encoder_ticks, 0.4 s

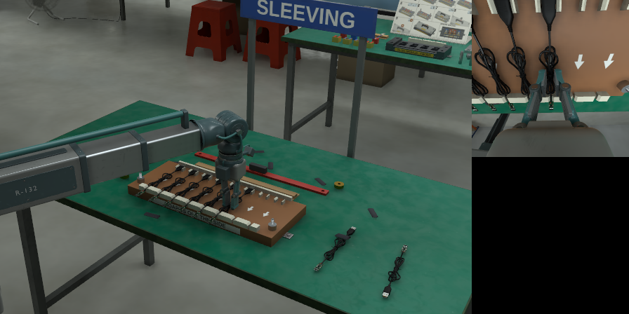R joints -7 91 127 128 0 -91 -27, 760 89 46, 0 0 -100, 56 -83 0, 14. Torso joints 546. Base. Camera 186 -1218 903, 37 81 -45, 91 -41 1
1966,3088,127,128,2046,1009,1745,14,546,0,0,2048

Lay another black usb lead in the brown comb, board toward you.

1966,3090,127,128,2046,1008,1745,30,546,0,0,2048
